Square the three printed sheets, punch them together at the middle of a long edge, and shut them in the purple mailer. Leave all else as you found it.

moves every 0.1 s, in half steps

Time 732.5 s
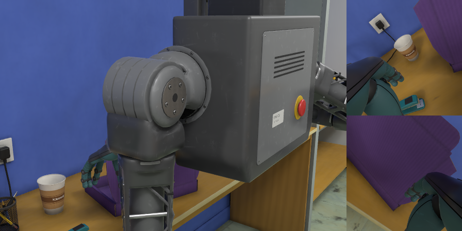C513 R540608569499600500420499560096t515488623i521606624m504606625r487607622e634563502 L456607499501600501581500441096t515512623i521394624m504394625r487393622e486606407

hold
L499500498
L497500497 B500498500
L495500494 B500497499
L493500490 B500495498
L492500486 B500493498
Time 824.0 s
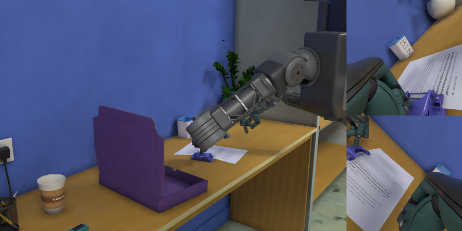C513 R588629710491600502405491528000t521544581i517548624m506543574r490540566e700603678 L532643672495594535518535408000t521456580i517453624m506457574r490460566e525583546

L497502493i498490503
L494484496
L495466498496496502500
L499460494496492500500i499499500
L509454481492484497500i500503499
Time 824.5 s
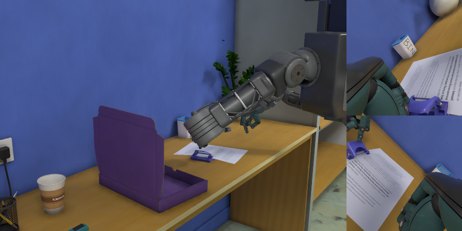C513 R588629710492600502405491528000t521544581i517548624m506543574r490540566e700603678 L532636670493595530522531408000t521456580i516444627m506457574r490460566e523579546

L513452470490476493500i501507498
L514450463488470492500i501507498
L513452461486470493500i501506499
L515450460486470493500e491482500
L515450460486470493500e493486503
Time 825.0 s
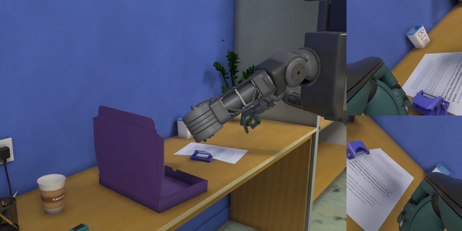C513 R588629710492600502405491528000t521544581i517548624m506543574r490540566e700603678 L536624660493598518546519413000t521456580i517453624m506457574r490460566e521575543

L516450462486468493500e493492508
L516452462485468491500e497500512
L516452462485468491500
L514456463486472493500
L509472476491482495500
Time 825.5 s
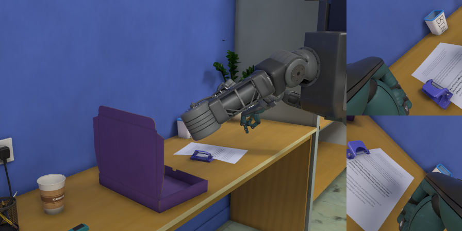C513 R588629710492600502405491528000t521544581i517548624m506543574r490540566e700603678 L539612650496600505568506427000t521456580i518454624m506457574r490460566e520574546

hold
L499500498498498501500
hold
hold
hold
Lt500500503i499494502m500500501
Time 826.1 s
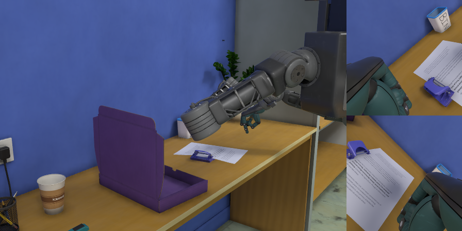C513 R588629710492600502405491528000t521544581i517548624m506543574r490540566e700603678 L539612649496600504569505428000t521456580i517454624m506457574r490460566e520575547

Lt497504520i498472505m499495512r500500506
Lt496524539i499444499m498475533r498491529
Lt496555536i503430485m498436538r497453548
Lt495573508i503445479m499422521r496419534
Lt496555491i504471482m500443501r498422509
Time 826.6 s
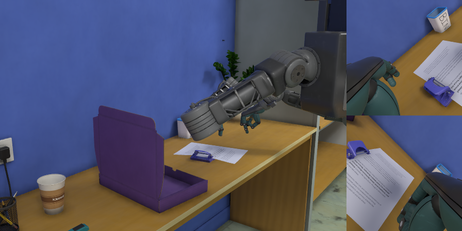C513 R588629710492600502405491528000t521544581i517548624m506543574r490540566e700603678 L539612650496600504569505428096t516506623i518382617m504399617r486418616e520575547

Lt498529485i503488490m500474493r502458492
Lt501511491m500490495r502484492
Lt501504495m500494497r501493495
Rt499501503i499504502m500500501
Rt497496521i498526505m499505512r500500505
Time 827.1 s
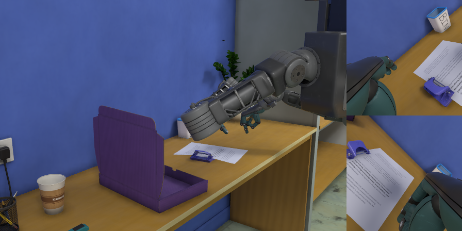C513 R588629710492600502405491528000t521544583i517551625m506543575r490540566e700603678 L539612650496600504569505428096t515536606i521370607m504370608r488370604e520575547

Rt496474539i499554499m498525533r499509529
Rt496443535i500567486m498565538r497547548
Rt496428507i503555478m499578520r498575536
Rt498444488i504531481m500557501r499574510
Rt498472485i504512490m501525493
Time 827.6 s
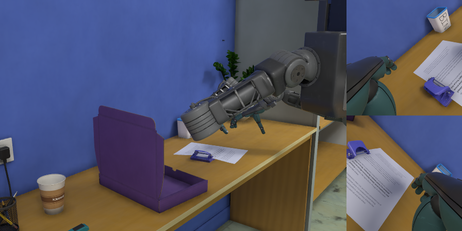C513 R588629710492600502405491528096t515469612i519628609m504623611r487616612e700603678 L539612649496600504569505428096t515536606i521370607m504370608r488370604e520575547

Rt500491492i503504497m500510496r500517493
Rt500497496m500506497r500510494
R480512500501500497500t500499498r500507496
R446532498504502494500
R415548497505506491500
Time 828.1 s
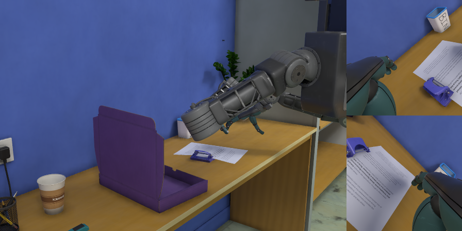C513 R584632711493600503404493529096t515464606i521630607m504630608r487630605e695603677 L540612650496600504569505428096t515536606i521370607m504370608r488370604e520575547

R402552496505506491500
R404552497505506491500
R407552498507506490500
R422556498506506493500
R448560497505504496500
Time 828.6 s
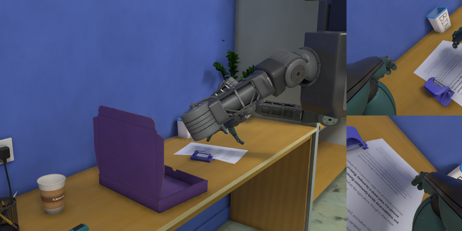C513 R560647710502600507406500534096t515464606i521630607m504630608r488630604e670599674 L539612650496600504569506428096t515536606i521370607m504370608r488370604e520575547

R478556499
R494544501
R498526501
hold
hold
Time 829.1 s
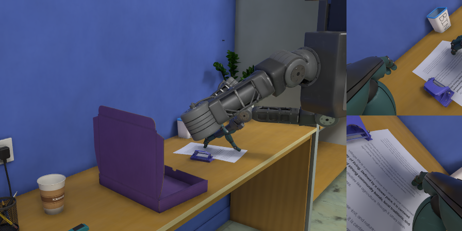C513 R558654710502600508406499534096t514463606i521630607m504630608r488630604e666599671 L539612650496600504569506428096t515536606i521370607m504370608r488370604e520575547

R504506500499500498500t501500501m500500501
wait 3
R505506502
R511506515
R520508528i501499500
R525508539t500501500
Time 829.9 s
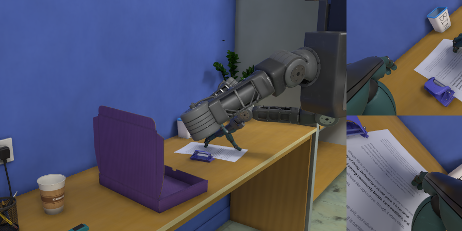C513 R559653713502600508406499534096t516463606i521630607m505631608r488630604e667599673 L539612649496600504569506428096t515536606i521370607m504370608r488370604e520575547

R527508540
R527508540t499501500
R526508539
R521506526
R512506512t499501501m498499501
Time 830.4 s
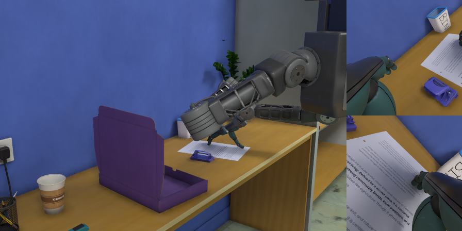C513 R563653721502600508406499534096t516464606i522629607m505631608r488630604e669597676 L539612650496600504569506428096t515536606i521370607m504370608r488370604e520575547

Ri499500501
hold
hold
R522508490499502498500 L498500505500522500500t500493508i500511509m500510509r500510509
R538508476499504498500 L493500508499542498500t500492508i500502501m500501501r500506506
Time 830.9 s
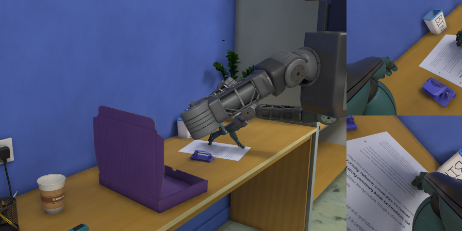C513 R564653721502600508406499535096t515464606i520630607m503631608r488630604e670598676 L539612650496600504566505425096t515535608i521372609m504372610r488371606e520574546

R547508468499506498500i501500500m500498500 L488500508499554498500t500491506i500505503m500503501r500505505
R548506465499506498500 L490502507500554500500t500498501i500505504m500505504r500504503
R546506466499508498500 L489502509500556500500i500503503m500504504
R547506468499508498500t501500501 L491502509498556501500t500501500i500504503m500504504
R547506468499506498500t501499500 L489502509499554498500t500499501i500502502m500503502
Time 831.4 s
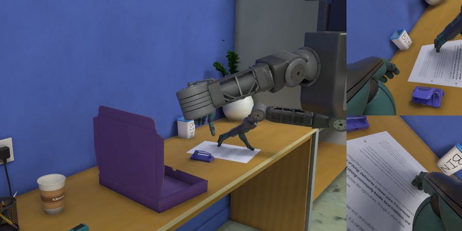C513 R576653713503600508409499540096t514464607i521630607m503630608r488630604e682604672 L536612653498600504519504402096t515528614i521380615m504378616r488380613e516558540

R547506468499506498500 L491502509499552498500t500497502
R547506468500506500500 L492504510500552500500t500493503i500505502m500504501
R546506466500506500500t501500500i501499500m501499501 L492506512498554501500t500499500i500501500m500500501
R546506466499506498500 L492508512498554501500m500499500
R547506468499506498500 L495508513498554501500t500502499
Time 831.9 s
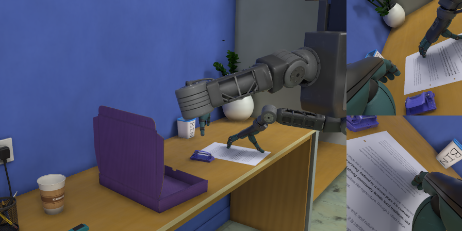C513 R585654706503600509410499544096t515463606i521630607m504630608r488630604e693609668 L535613655500600503478503402096t515525615i521382616m504380617r488380613e515558542

R546506466497506499500e548510485 L495510513500554500500t500501500
R549506467497508499500t501500500e548508485 L499512516500556500500i500499500
R547506468499508498500 L499516516498556501500
R545506468499506498500 L499516518499558503500
R529504478 L499516518499556503500
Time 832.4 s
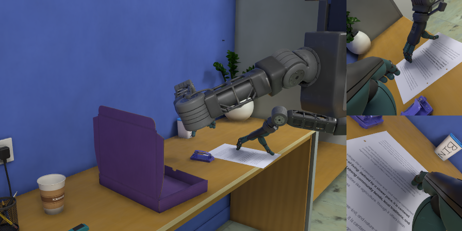C513 R596654698504600508413499549096t515464606i522630607m504631608r488630604e704611664 L533617660501600503432503427096t515525615i521381616m504380617r488380613e516569552

Rm500499502 L500518520498556501500
R505504498 L500518520498556501500
L499518522499556503500
L500518520499554503500
Ri499500500m500498501 L500520520499554503500
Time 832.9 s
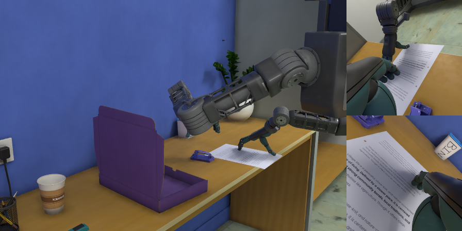C513 R597654697504600508413499550096t515463606i522629607m504631608r488630604e706611663 L533621664501600501407502462096t515525615i521381616m504380617r488380613e518577570

L498520521498554501500
L499520522499554503500
L501518522499554503500
L500518520499554503500
Rm500497501 L500520520498554501500
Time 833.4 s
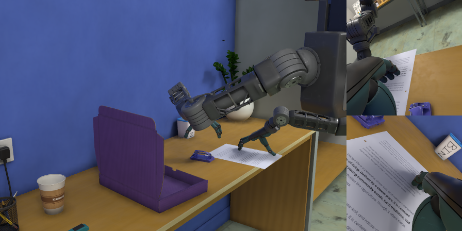C513 R597654697504600508413499549096t515463606i521630607m504631608r488630604e705611663 L533626670501600500401501513096t515525615i521381616m504380617r488380613e522578588

L500520520498554501500
L500518520501554502500e515480566
L499516518501552502500e511472559
L499510512501534502500e505476540
Rm500497502
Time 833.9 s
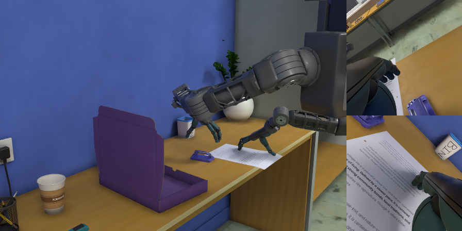C513 R597654697504600508413499549096t516463606i521630607m504631608r488630604e705611663 L533630674500600500413500550096t515525615i521381616m504380617r488380613e525574603

Rt499501500i501500501
hold
hold
hold
R504496498 L500526500
R504484498m500497502 L499550498
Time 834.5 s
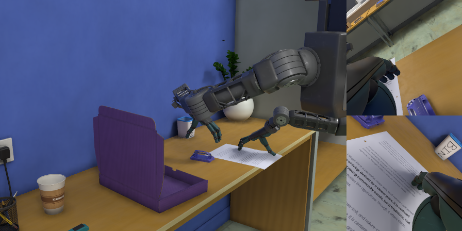C513 R597653697504600508413499550096t515464606i521630607m504630608r488630604e706611663 L533631674500600500413500550096t515525615i521381616m504380617r488380613e525574604

R504462500 L501564497
R503446503t500499500m500501499 L502560499
R504438505501502502500i499500499m500502498 L501554502
R510438508 L500546500
R532436518502506504500 L502540499
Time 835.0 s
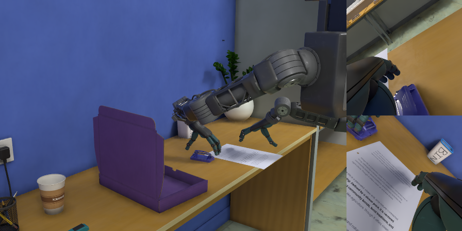C513 R598641698503600508414499550096t515463606i521629607m504630608r488630604e706610665 L533645674500600500413500550096t515525615i521381616m504380617r488380613e529578606

R554432532502508505500m500501500 L499534498
R574432541503512507500 L500522500
R581432547504512509500
R581432549505514511500
R581432549503514512500
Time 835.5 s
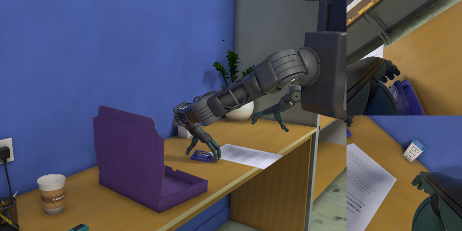C513 R615624708497599511419491558096t515463606i521630607m504631608r488630604e721605668 L533650674500600500413500550096t515525615i521381616m504380617r488380613e531580607

R583434548502514510500
R583434548504512509500
R581434549504514509500
R581434549504514509500
R582434550505514511500
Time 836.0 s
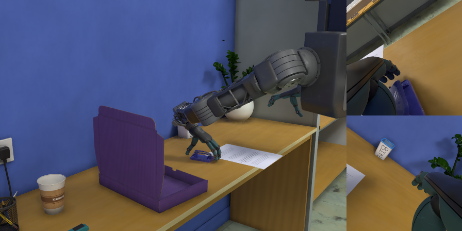C513 R635607720489598515428482567096t515463606i521630607m504631608r488630604e739596668 L533650674500600500413500550096t515525615i521381616m504380617r488380613e531580607

R584432550505512511500
R583434548504514509500
R577438544504514509500
R549460530
hold
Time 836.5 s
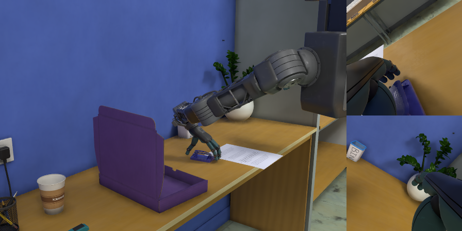C513 R653593731483597520437474573096t515463606i521630607m504631608r488630604e752587665 L533650674500600500413500550096t515525615i521381616m504380617r488380613e531580607

R501498502
hold
hold
hold
hold
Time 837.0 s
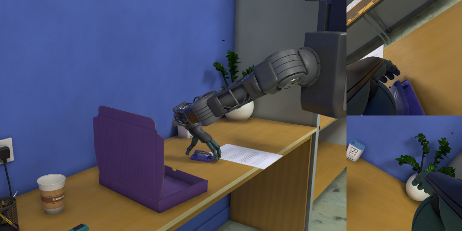C513 R654592731483597520437474573096t515463606i521630607m504631608r488630604e752586665 L533650674500600500413500550096t515525615i521381616m504380617r488380613e531580607

R496500502
hold
hold
R500502500
hold
hold
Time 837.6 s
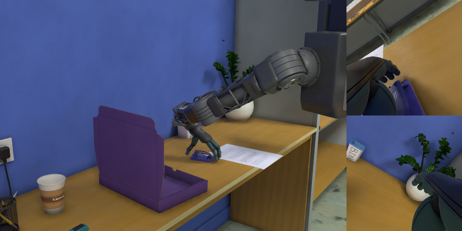C513 R653592731483597520437474573096t515463606i521630607m504631608r488630604e752586665 L533650674500600500413500550096t515525615i521381616m504380617r488380613e531580607

Lt500495503i500511506m500510506r500509506
Lt500488507i500513508m500512508r500512508
Li500512507m500512507r500512507
Li500512504m500512503r500512503
Lt500493503i500512502m500513501r500513501
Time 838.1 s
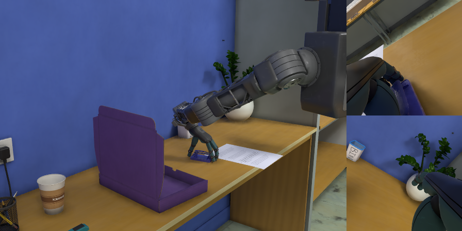C513 R653592731483597520437474573096t515463606i521630607m504631608r488630604e752586665 L533650674500600500413500550096t515514622i521395624m504394625r488394621e531580607

Lt500488502m500513500r500513500
Lt500489502i500500501m500512500r500512500
Lt500496501i500504501m500501500r500501500
Lt499487503i500509501m500502500r500503501
Lt499478504i500514501m500504500r500504501
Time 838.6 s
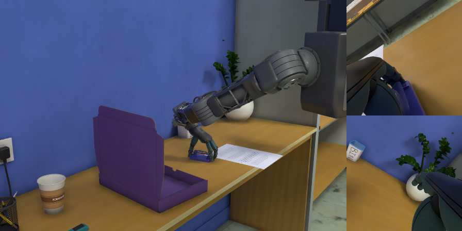C513 R653592731483597520437474573096t515463606i521630607m504631608r488630604e752586665 L533650674500600500413500550093t516511623i521403626m504403625r487404621e531580607

Lt499477504i500511501m500505500r500504501
Lt499474504i500515500m500509500r500503500
L500500500498500501500
hold
Lr501504501
hold
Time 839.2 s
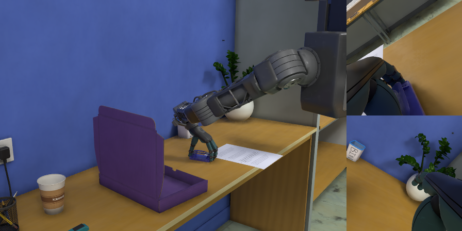C513 R653592731483597520437474573096t515463606i521630607m504631608r488630604e752586665 L533650674500600500413500550091t515511623i521405625m504404625r488404621e531579607

L500492500
L498482501500496500500i499514501r500503500
L495482502500488500500
L489488505500476500500
L485494507499468498500
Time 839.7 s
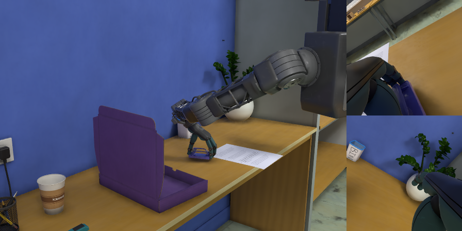C513 R653592731483597520437474573096t515463606i521630607m504631608r488630604e752586665 L531647675499600500408500540090t514510624i521405625m504404625r488405622e529579605

L483496506502462499500
L483498506502460499500
L481498506500458500500
L481498506500460500500e487498477
L481500506500460500500e486500474
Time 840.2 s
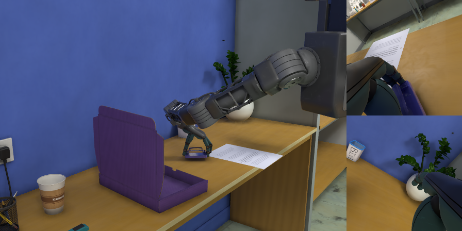C513 R653592731483597520437474573096t515463606i521630607m504631608r488630604e752586665 L527646676500600500400500506090t514510624i521405625m504404625r488405622e527580600

L481500506502460499500e487502471
L481500506502458499500
L482498508500458500500
L482500508500460500500
L482498508500460500500
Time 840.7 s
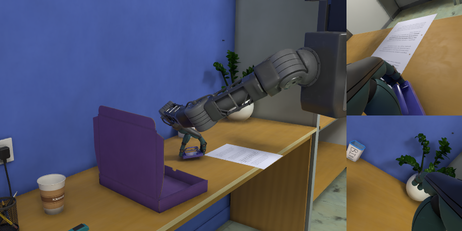C513 R653592731483597520437474573096t515463606i521630607m504631608r488630604e752586665 L523647678500600500404500471090t514510624i521405625m504404625r488405622e525581593

L480500505501460502500
L481498506501460502500
L481500506502460499500
L482498508502460499500
L480500505500458500500
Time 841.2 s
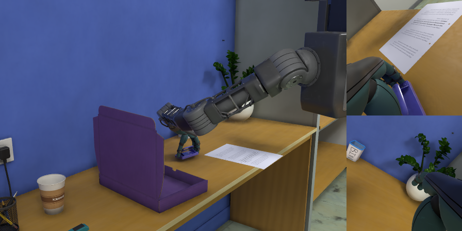C513 R653592731483597520437474573096t515463606i521630607m504631608r488630604e752586665 L518647680500600500418500442090t514510624i521405625m504404625r488405621e523582586

L483498506500458500500
L483498506500460500500t500476504i500515501m501508500r500503500
L481498506503460501500
L481498506503460501500
L481500506500460500500e492494477
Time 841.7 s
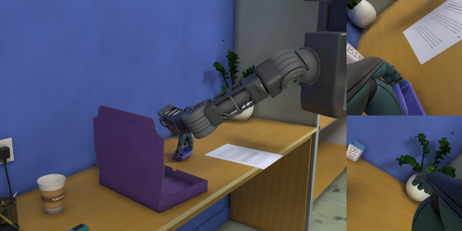C513 R653592731483597520437474573096t515463606i521630607m504631608r488630604e752586665 L513646681500600500446500416091t514510624i521405625m504404625r488406621e522583579

L481500506500460500500
L480498509500460500500
L481498506500460500500
L483498506500460500500
L483498506501458502500
